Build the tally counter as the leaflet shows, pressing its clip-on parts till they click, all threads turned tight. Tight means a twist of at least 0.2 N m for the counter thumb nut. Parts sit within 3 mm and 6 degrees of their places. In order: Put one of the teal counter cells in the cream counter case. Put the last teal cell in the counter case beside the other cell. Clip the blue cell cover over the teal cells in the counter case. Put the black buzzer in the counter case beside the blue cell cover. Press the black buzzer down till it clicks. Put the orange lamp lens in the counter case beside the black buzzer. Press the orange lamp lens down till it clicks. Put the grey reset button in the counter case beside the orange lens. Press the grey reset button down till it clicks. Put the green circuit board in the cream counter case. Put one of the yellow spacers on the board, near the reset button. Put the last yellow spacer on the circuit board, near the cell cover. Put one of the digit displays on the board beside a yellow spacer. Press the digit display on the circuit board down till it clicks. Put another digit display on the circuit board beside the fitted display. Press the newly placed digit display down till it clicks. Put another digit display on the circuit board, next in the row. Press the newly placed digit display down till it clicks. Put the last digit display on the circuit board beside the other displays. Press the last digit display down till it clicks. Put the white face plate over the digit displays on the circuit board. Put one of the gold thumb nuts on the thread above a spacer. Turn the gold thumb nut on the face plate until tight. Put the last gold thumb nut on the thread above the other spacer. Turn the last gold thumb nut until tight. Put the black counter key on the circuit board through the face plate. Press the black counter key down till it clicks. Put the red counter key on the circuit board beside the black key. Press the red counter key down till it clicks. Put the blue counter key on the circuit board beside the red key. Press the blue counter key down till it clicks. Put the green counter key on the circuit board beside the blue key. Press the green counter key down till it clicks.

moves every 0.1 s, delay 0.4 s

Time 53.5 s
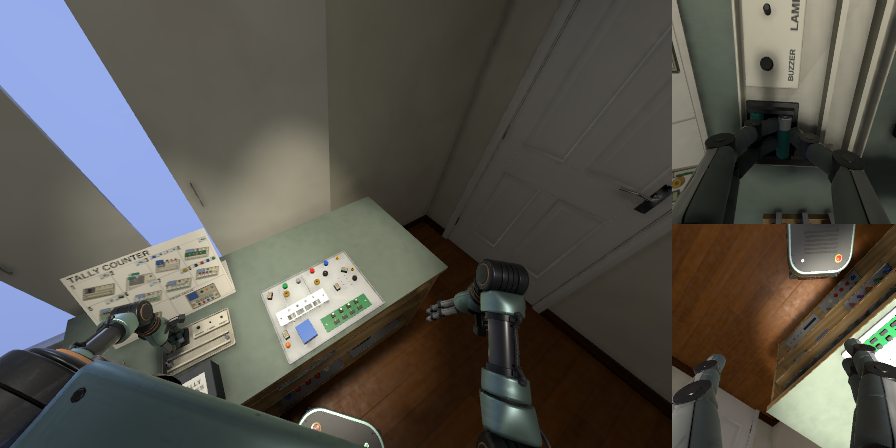C546 R586662312500600500403500523126t500425646i512574647m488574647e570630239 L358713312500600501548501412008t500513645i512488646m488487646e383605254 E514546

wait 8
Lt500485493m500513494
hold
L500504498t500491496i500507497m500508497
L500501497t500498500i500501500m500501500
L500499497t500501500i500498500m500498500
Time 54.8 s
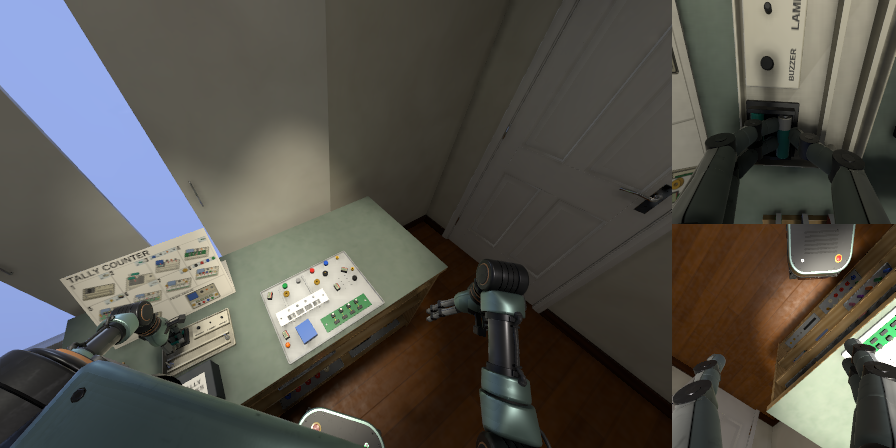C546 R586662312500600500403500523126t500425646i512574647m488574647e570630239 L358713312500600501548501412008t500513645i512488646m488488646e382606254 E514546

Lt500502500i500497500m500497500
Lt500503499i500496500m500496500
Lt500503499i500496500m500495500
L500498499t500503500i500495501
L500494499m500495501
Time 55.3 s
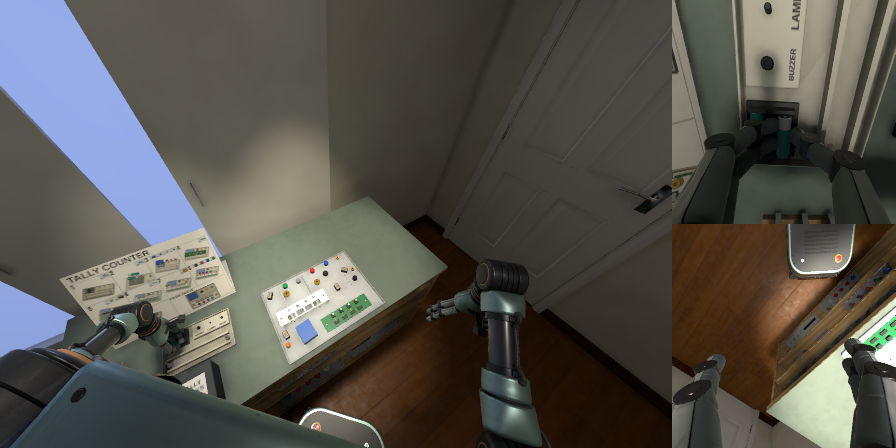C546 R586662312500600500403500523126t500425646i512574647m488574647e570630238 L359713311500600500548500412010t500514646i512487646m488487646e382605253 E514546

L500490500t500496501m500498501
L500490500t500496500
L500492500t500495500
L501496498t500498500i500501500m500501500
Lt500495498i500505499m500505499
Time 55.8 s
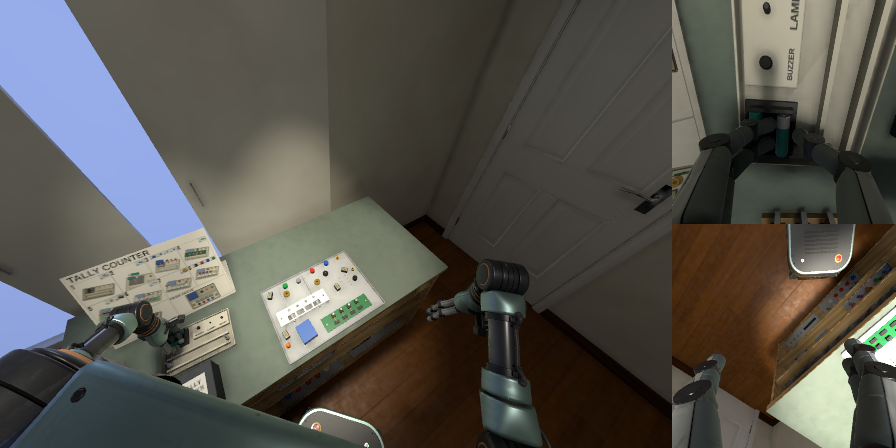C546 R586662312500600500403500523126t500425646i512574647m488574647e570630238 L359712311500600500548500413018t500518645i512483646m488482646e382604253 E514546

L501500499t500497500i500505500m500505500
L500502500m500505500
L500506500i500504501m500504501
L501508499i500504500m500504500
L501508498t500498499i500501499m500502499
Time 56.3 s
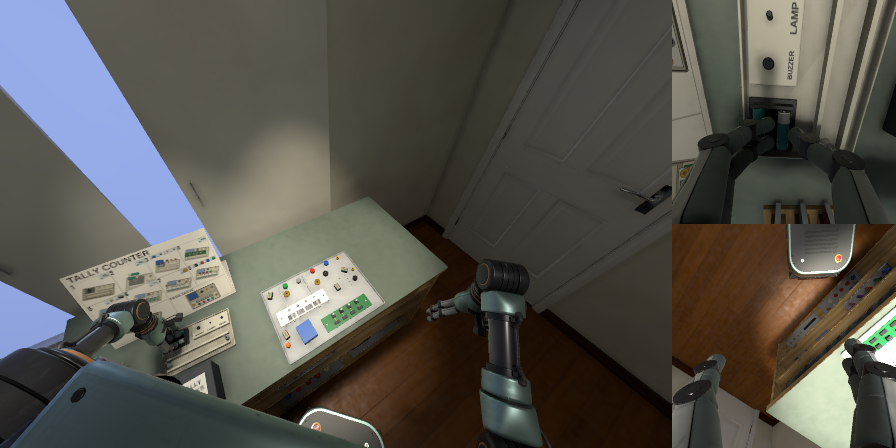C546 R586662311500600500403500523126t500425646i512574647m488574647e570630238 L359710311500600500548500413010t500512645i512484646m488484646e380602252 E514546

L501508499t500495498i500502498m500503498
L501509499t500494498i500501499
L501509499
L500509499i500502500
hold
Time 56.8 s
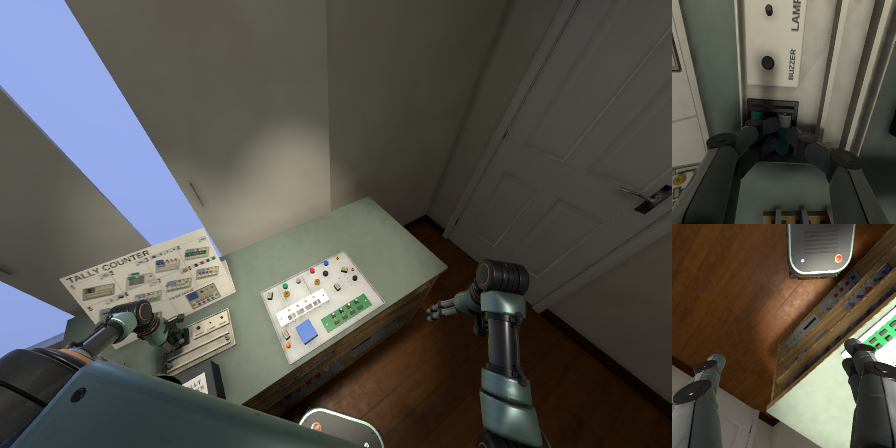C546 R586662312500600500403500523126t500425646i512574647m488574647e570630239 L358712311500600500548500412005t500511645i512488646m488488646e382605254 E514546

hold
L500505499
L500501499t500496499
L500497500t500499500i500501500m500501500
L500493500t500501500i500499500m500499500
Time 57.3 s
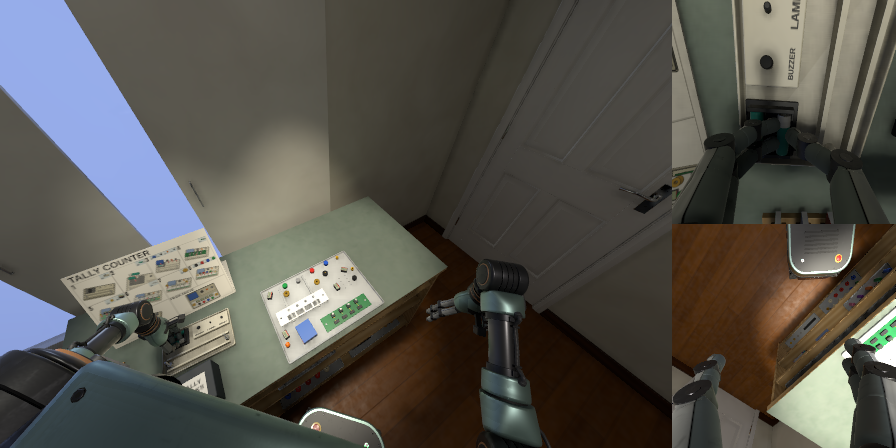C546 R586662312500600500403500523126t500425646i512574647m488574647e569630239 L358713312500600500548500412005t500510645i512488645m488488646e382606255 E514546

L500491499t500502500i500498500m500498500
L502490499t500499500i500500499m500500499
L507488499500503500500t500507500i500495500m500495500
L514487500500507500500t500515500i500486501m500486501
L531490502500514500500t500523500i500477501m500478501
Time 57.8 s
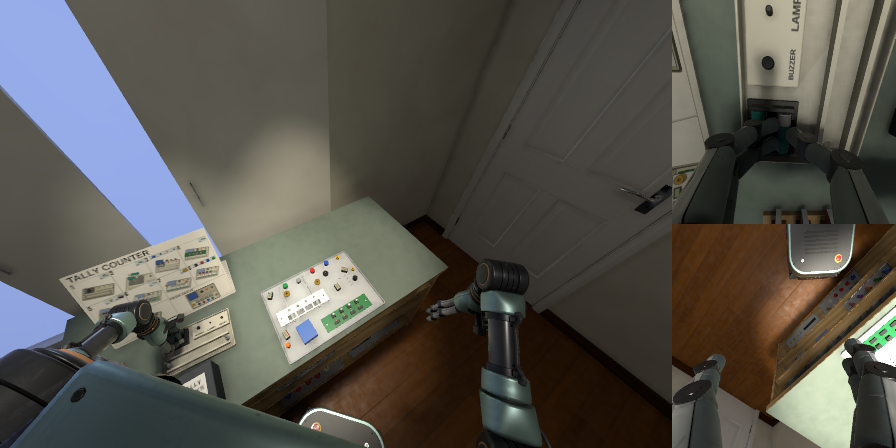C546 R586662311500600500403500523126t500425646i512574647m488574647e571630238 L359711311500600500548500413007t500511645i512487646m488487646e381603252 E514546

L550495503500519500500t500525501i500475501m500475501
L562498505500522500500t500518500i500484500m500484500
L566499506500522500500m500491500
L566499506500522499500
L565499506500522499500
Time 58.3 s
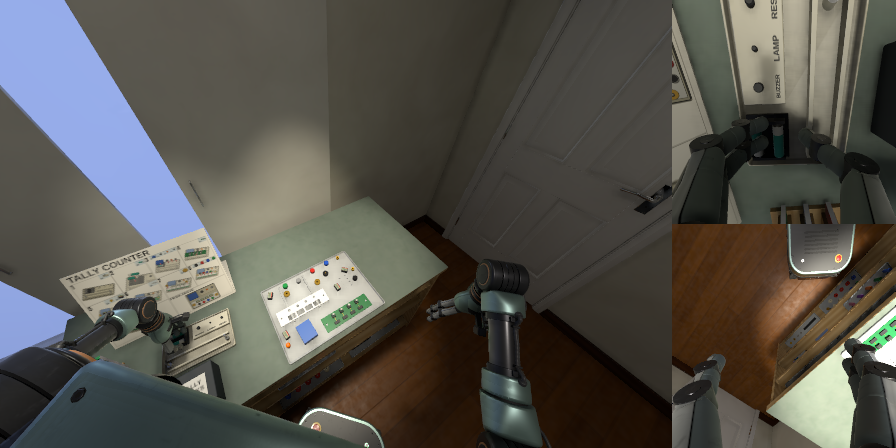C546 R586662311500600500403500523126t500425646i512574647m488574647e571630238 L371707312500600500532500405048t500533646i512467647m488467647e379601249 E514546

L566499506501522500500i500499500
L565498506501522500500
L565498506500522500500
L565499506500522500500
L565499506500522500500
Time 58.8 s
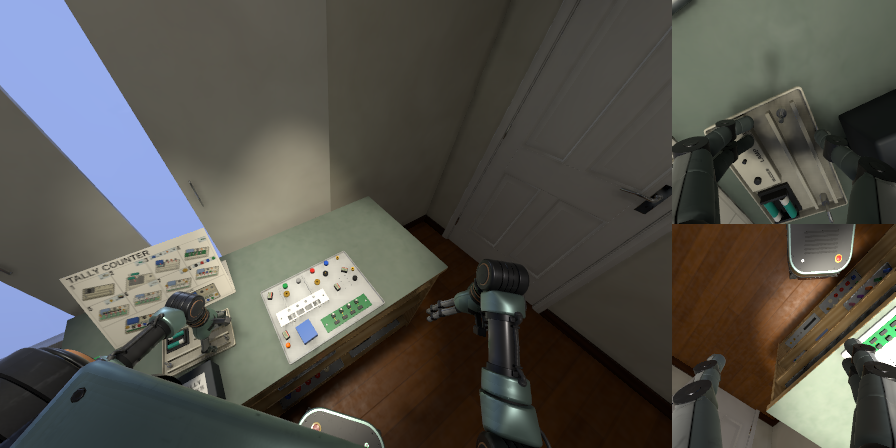C546 R586662311500600500403500523126t500425646i512574647m488574647e570630238 L404706316500600500493500400067t500543645i512459647m488459647e392615244 E514546

L565499505500522500500
L565499506500521500500
L565499506500522500500
L558499505500522500500
L549499504500522500500
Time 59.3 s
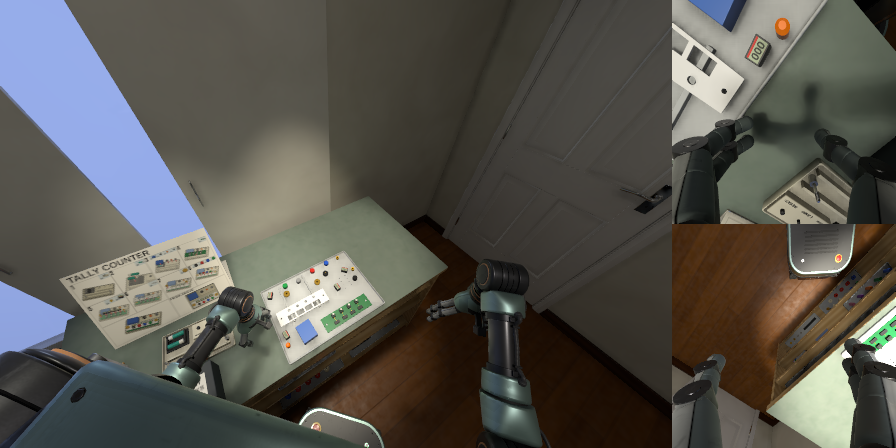C546 R586662311500600500403500523126t500425646i512574647m488574647e570630238 L437706319500600500455500411067t500543645i512459647m488459647e419629244 E514546

L538499503500519500500
L530499502500515500500
L519500501500510500500
L511500500500506499500
L505499500
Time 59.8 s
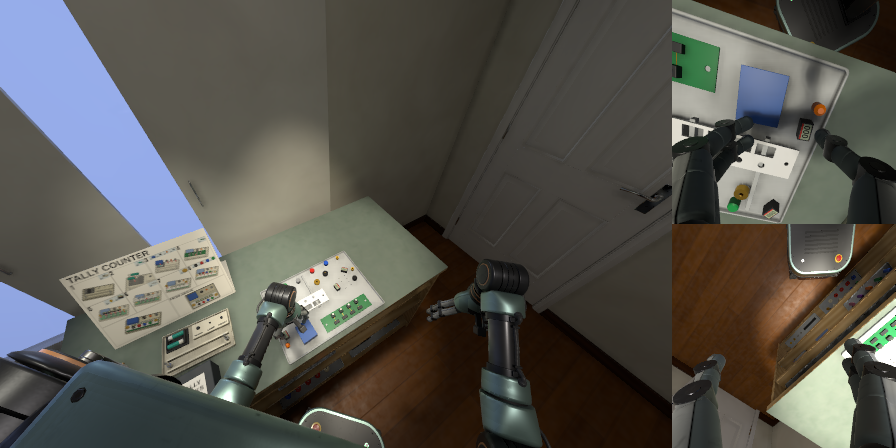C546 R586662311500600500403500523126t500425646i512574647m488574647e570630238 L465706322500600500425500434067t500543645i512459647m488459647e446633246 E514546

hold
L499499499501500500500
hold
hold
hold
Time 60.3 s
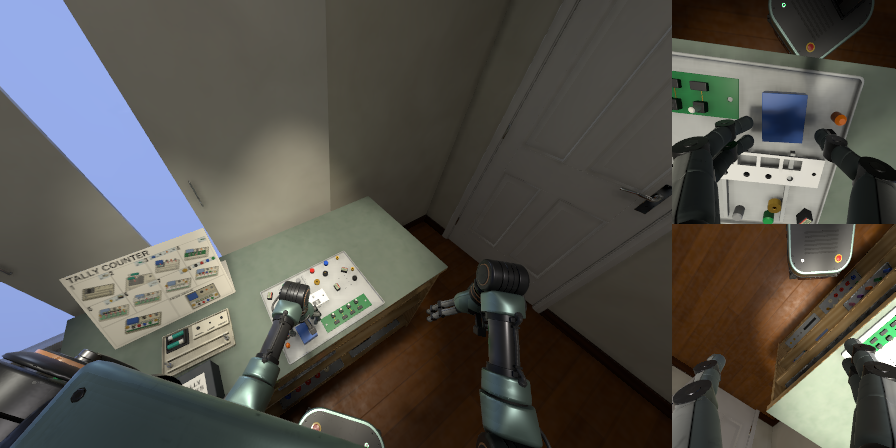C546 R586662311500600500403500523126t500425646i512574647m488574647e570630238 L471706323501600500419500442067t500543645i512459647m488459647e451632247 E514546

hold
hold
L499500499
hold
L499500499
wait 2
L502500498499500500500
L504502496
L504504495
L502506496
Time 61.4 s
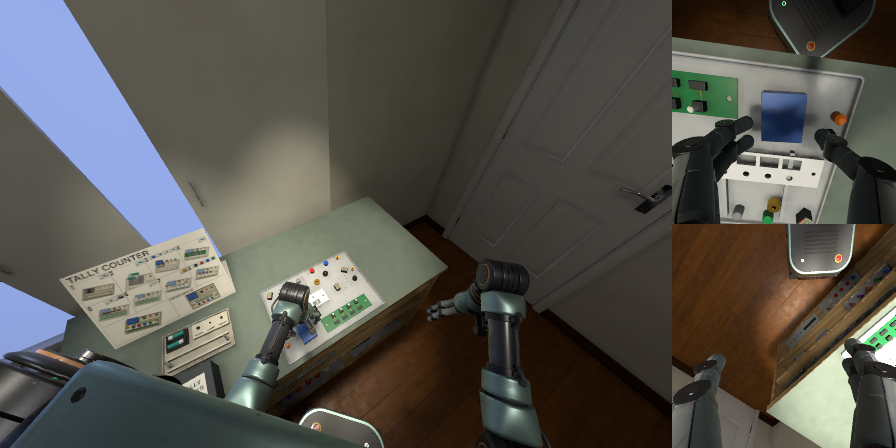C546 R586662311500600500403500523126t500425646i512574647m488574647e570630238 L471706323500600500419501442067t500543645i512459647m488459647e451632247 E514546

L501510497
L501513499
L500512500
L499508500t500496500i500504500m500504500
L499504499t500495500i500505500m500505500
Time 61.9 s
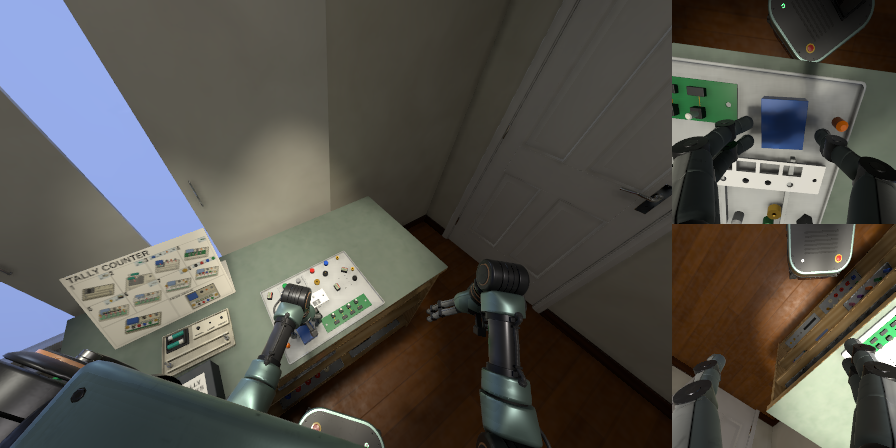C546 R586662311500600500403500523126t500425646i512574647m488574647e570630238 L472708322500600500419500442067t500543645i512459647m488459647e452632246 E514546

L500501499t500495500i500505500
L500500499t500495500i500505500m500505500
Lt500495500i500505500m500505500
Lt500495500i500505500m500505500
Lt500499500i500501500m500501500
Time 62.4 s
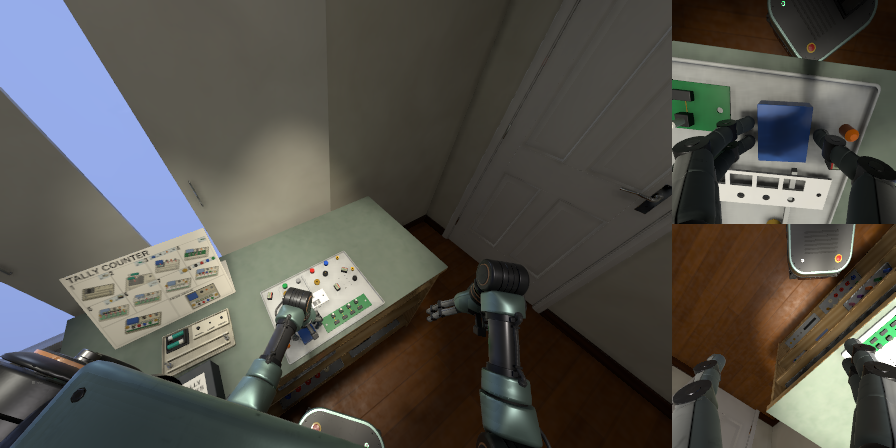C546 R586662311500600500403500523126t500425646i512574647m488574647e570630238 L472713321500600499419500442060t500539645i512462647m488462647e452632248 E514546

Lt500488497i500509498m500509498
Lt500475493i500518496m500519496
L499496499t500467488i500525493m500526493
L499491499i500525493
L500484499t500467488i500527492m500527492
L500478499t500468489i500527493
L500475499
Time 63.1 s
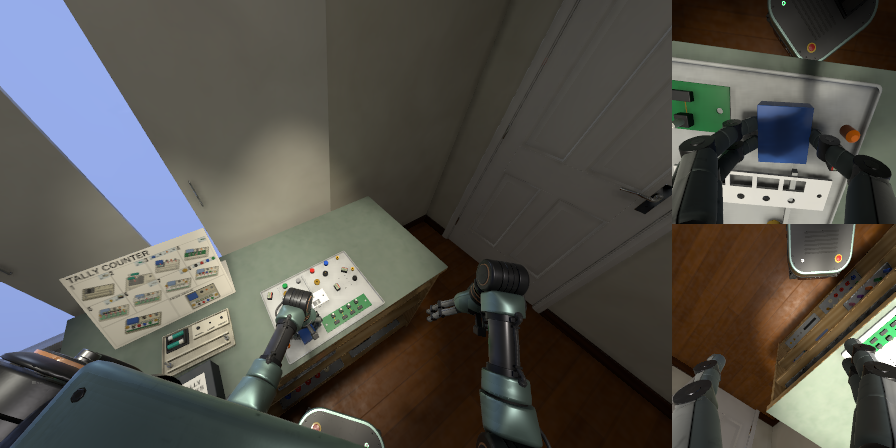C546 R586662311500600500403500523126t500425646i512574647m488574647e570630238 L472713321500600500419500442050t500533645i512466646m488466647e452632248 E514546

L500475499
L500480499
L500487500
L499494500500500501500
hold
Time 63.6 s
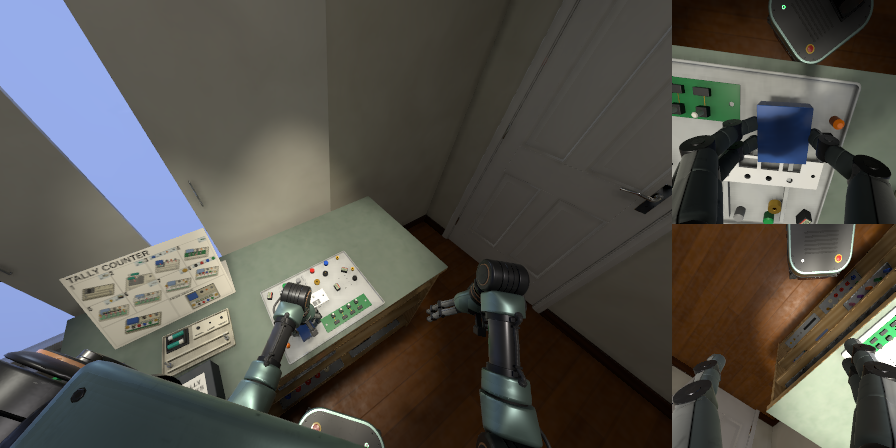C546 R586662311500600500403500523126t500425646i512574647m488574647e570630238 L472703321500600500419500442049t500533645i512467646m488466647e453632245 E514546

hold
hold
hold
L492499498500497500500
L481500498500493500500
L464500497500488500500
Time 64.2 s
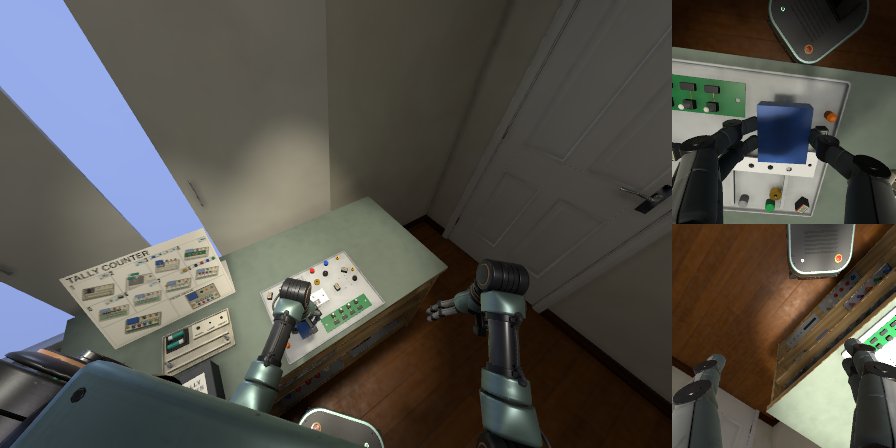C546 R586662311500600500403500523126t500425646i512574647m488574647e570630238 L472699322500600500419499442049t500533645i512467646m488466647e454632245 E514546

L451499497500483499500
L442499496500481499500
L440500496501481500500
L438500495500481500500
L440499495500480500500
L440499496500480500500
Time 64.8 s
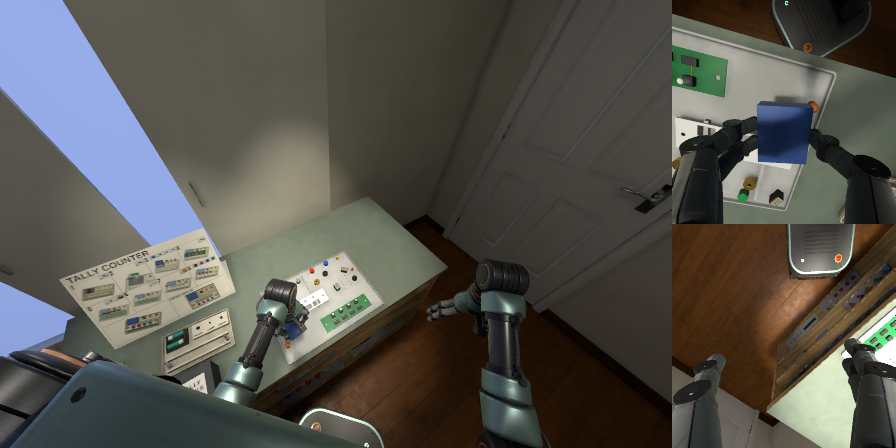C546 R586662311500600500403500523126t500425646i512574647m488574647e570630238 L456699321500600499432500427049t500533645i512467646m488466647e434632244 E514546

L440500496500480500500
L438499495500480500500
L439499495501480500500
L440499495501481500500
L440499495500481500500
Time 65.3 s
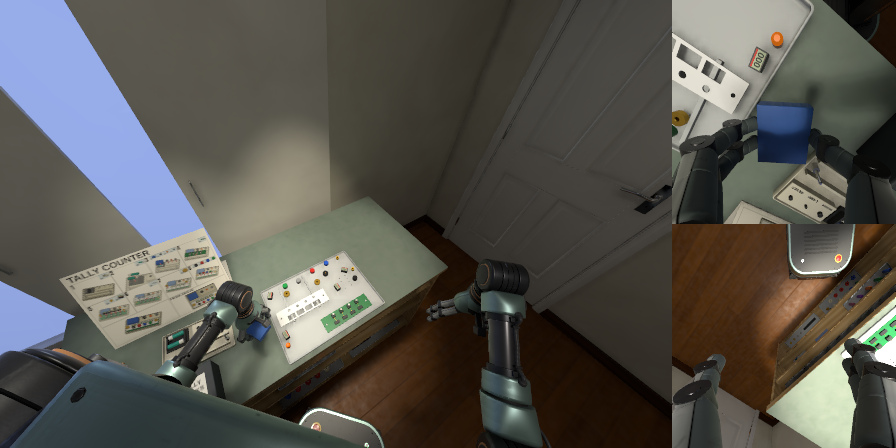C546 R586662311500600500403500523126t500425646i512574647m488574647e570630238 L429700319500600500458500409049t500533645i512467646m488466647e408625244 E514546

L440499495500481501500
L440499496500481501500
L440500496501481500500
L440501495501480500500
L447503495500480501500
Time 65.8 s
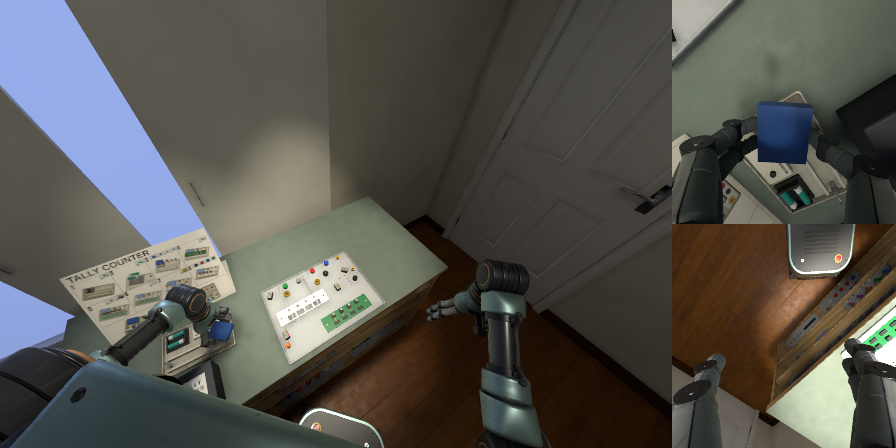C546 R586662311500600500403500523126t500425646i512574647m488574647e570630238 L394700317500600500495500400049t500533645i512467646m488466647e381603247 E514546

L456507496500481501500
L468511497501483501500
L479515497501486500500
L491513498500491500500
L498508499500495501500
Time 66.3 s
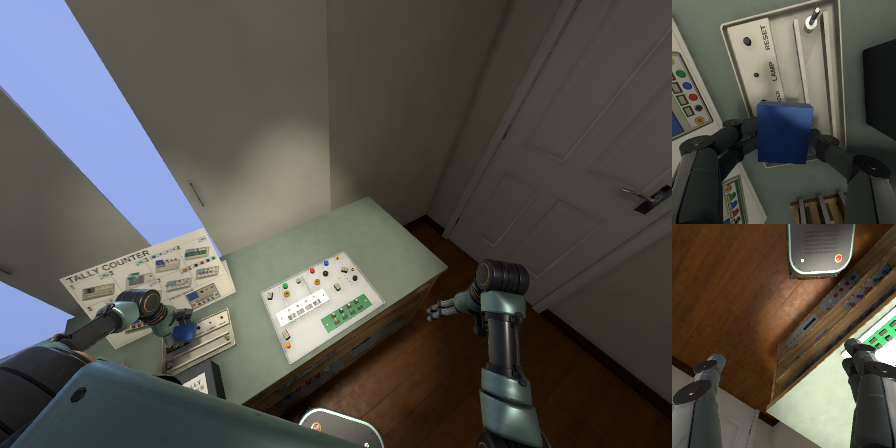C546 R586662311500600500403500523126t500425646i512574647m488574647e571630238 L365701315500600500530500405049t500533645i512467646m488467647e376596251 E514546

L500503499500498501500
hold
hold
hold
hold
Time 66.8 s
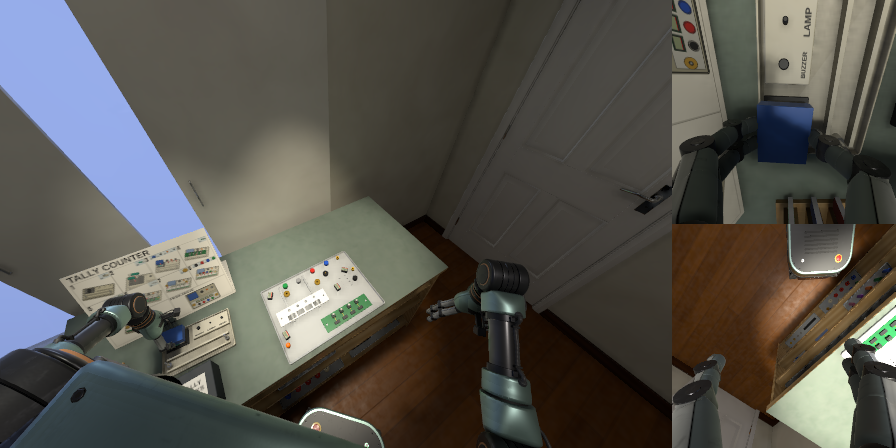C546 R586662311500600500403500523126t500425646i512574647m488574647e571630238 L356707314500600501547501412049t500533645i512467646m488467647e380601254 E514546

hold
hold
L501497499
hold
L501498499
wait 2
L502499498
L503500498500499501500
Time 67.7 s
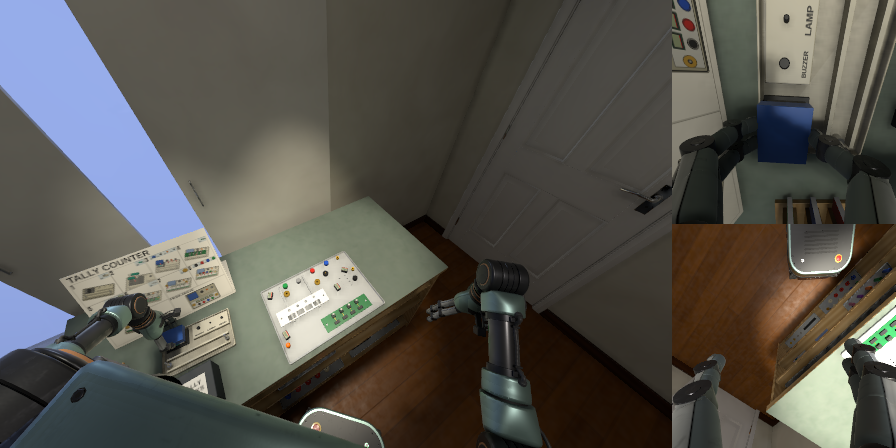C546 R586662311500600500403500523126t500425646i512574647m488574647e570630238 L356707314499600501547501412049t500533645i512467646m488467647e380601254 E514546

L503500498
L502501499
L500504499
L500508499
L501508499
L501506499
